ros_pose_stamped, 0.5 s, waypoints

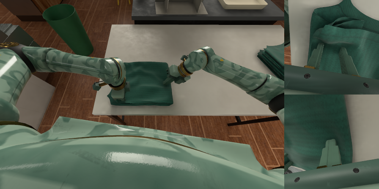R 447 -84 19, -6 46 -89, 12 -88 -46, 0. L 336 134 27, 1 -1 -100, 99 13 0, 35. Base. Head 8 66. Camera 151 8 487, 40 6 -91, 14 -99 0
right_pose: {position: {x: 0.4473, y: -0.0838, z: 0.0192}, orientation: {x: -0.969, y: -0.065, z: 0.017, w: 0.238}}
right_gripper: {position: 0.0000}
left_pose: {position: {x: 0.3359, y: 0.1336, z: 0.0265}, orientation: {x: 0.658, y: 0.753, z: -0.002, w: 0.005}}
left_gripper: {position: 0.0355}
base: {forward: 0.0000, left: 0.0000, turn_left: 0.000}
head: {pan: 0.141, tilt: 1.150}

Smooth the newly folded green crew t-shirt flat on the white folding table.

right_pose: {position: {x: 0.4473, y: -0.0837, z: 0.0179}, orientation: {x: -0.970, y: -0.065, z: 0.015, w: 0.234}}
left_pose: {position: {x: 0.3287, y: 0.1909, z: 0.0257}, orientation: {x: 0.657, y: 0.754, z: -0.001, w: 0.004}}
base: {forward: 0.0000, left: -0.0001, turn_left: 0.000}
